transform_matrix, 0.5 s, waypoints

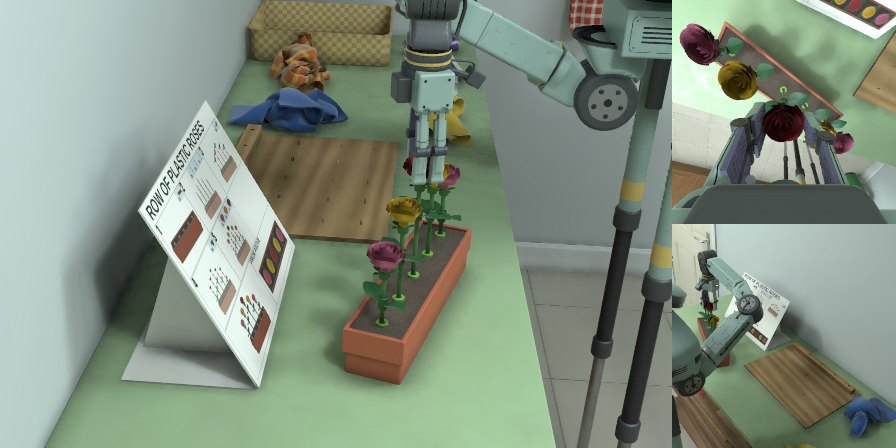R 554 393 257, 0 0 -100, 33 -95 0, 47. Base. Camera 603 1711 806, 5 -89 -44, -100 -7 3
matrix: 0.946 0.325 -0.002 0.554 0.325 -0.946 -0.001 0.393 -0.003 0.000 -1.000 0.257; gripper: 0.047
base: 0.000 0.000 0.000

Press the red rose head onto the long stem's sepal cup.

matrix: 0.946 0.326 -0.003 0.554 0.326 -0.946 -0.002 0.393 -0.004 0.001 -1.000 0.243; gripper: 0.037
